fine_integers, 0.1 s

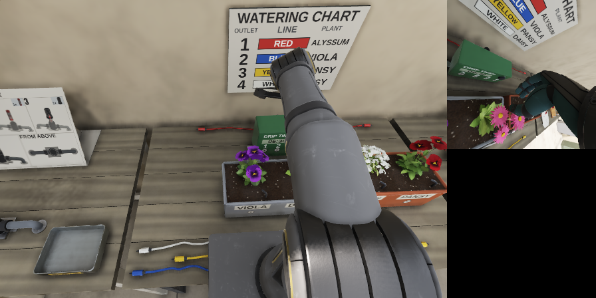R 389 -73 1149, -20 -15 -97, 74 -68 -5, 24, tips 13 21 104, 20 58 106, 5 58 105. Base. Head -3 53. Camera 13 156 1558, 60 -3 -80, -5 -100 0
38924,-7316,114931,28007,12391,-3759,2408,1268,2117,10445,1964,5786,10570,525,5783,10543,0,0,0,-497,9317

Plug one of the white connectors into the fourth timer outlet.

40382,-5439,111028,29142,9386,-4835,2415,1280,2084,10452,1962,5796,10573,522,5740,10519,24,-7,-6,-502,9313
